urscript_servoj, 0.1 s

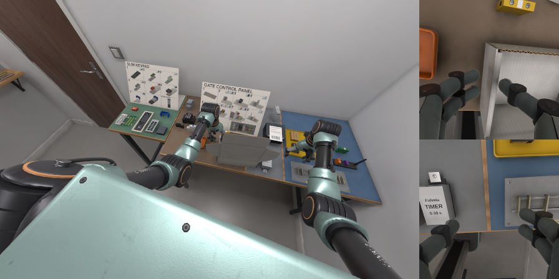R joints 35 5 63 4 -98 81, 597 -279 1030, 0 0 -100, 12 -99 0, 75, tips 0 -47 145, 12 45 146, -12 46 146. L joints 29 -6 68 6 -92 109, 583 146 1003, 6 -19 -98, 27 -94 20, 23, tips 0 21 146, 12 -20 146, -12 -19 146. Torso joints 945. Base. Camera 122 25 1695, 52 20 -83, 35 -94 0
servoj([0.6090, 0.0861, 1.1072, 0.0748, -1.7166, 1.4151]) # right
rq_move(103) # right
set_thumb([0.000, -0.047, 0.145]) # right
set_index([0.012, 0.045, 0.146]) # right
set_middle([-0.012, 0.046, 0.146]) # right
servoj([0.4994, -0.1016, 1.1811, 0.0982, -1.6140, 1.9011]) # left
rq_move(209) # left
set_thumb([0.000, 0.021, 0.146]) # left
set_index([0.012, -0.020, 0.146]) # left
set_middle([-0.012, -0.019, 0.146]) # left
set_torso([0.945])
set_base([0.000, 0.000, 0.0000])

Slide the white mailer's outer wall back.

servoj([0.6100, 0.0857, 1.1055, 0.0741, -1.7158, 1.4151]) # right
rq_move(102) # right
set_index([0.012, 0.046, 0.146]) # right
servoj([0.5240, -0.0755, 1.2372, 0.0653, -1.7182, 1.8601]) # left
rq_move(154) # left
set_thumb([0.000, 0.038, 0.146]) # left
set_index([0.012, -0.037, 0.146]) # left
set_middle([-0.012, -0.036, 0.146]) # left
set_base([0.000, 0.000, -0.0001])
